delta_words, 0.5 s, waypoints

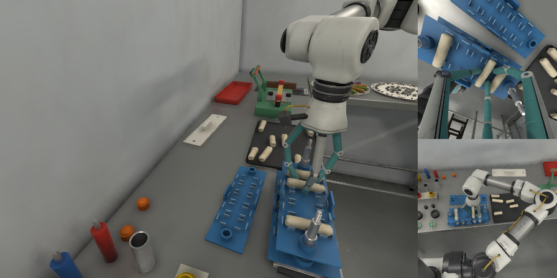R 216 340 366, 0 100 0, 33 0 94, 33, tips 0 -25 200, 19 12 199, -18 11 199. Base. Camera 414, -1 52 86, 100 2 0

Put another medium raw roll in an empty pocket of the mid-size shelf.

R up 65 away 13 cw 5 tipleft 1 open 5t500500500i504500501m497502501 B500500500
